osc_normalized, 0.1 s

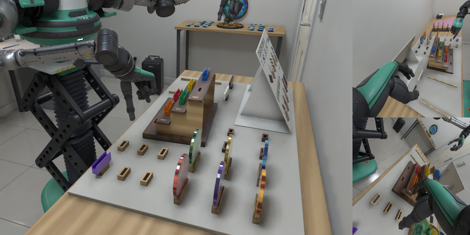R 495 -203 153, 21 5 -98, -20 98 0, 72, tips 15 -12 123, 15 105 123, 6 44 74, -10 40 66, -21 40 59. L 501 429 315, -22 -32 -92, -82 57 0, 40, tips 15 -19 125, 23 -74 125, 6 -74 125, -10 -40 66, -22 -39 59. Base. Camera 929 -804 501, -42 78 -46, 88 47 1

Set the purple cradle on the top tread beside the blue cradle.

[-0.035, -0.131, -0.056, -0.008, 0.000, -0.009, -0.48, 0.000, 0.000, 0.000, 0.000, 0.000, 0.000, 0.000, 0.000, 0.000, 0.000, 0.000, 0.000, 0.000, 0.000, 0.000, 0.000, 0.000, 0.000, 0.000, 0.000, 0.000, 0.16, 0.000, 0.000, 0.000, 0.000, 0.000, 0.000, 0.000, 0.000, 0.000, 0.000, 0.000, 0.000, 0.000, 0.000, 0.000, 0.000, 0.000, 0.000]
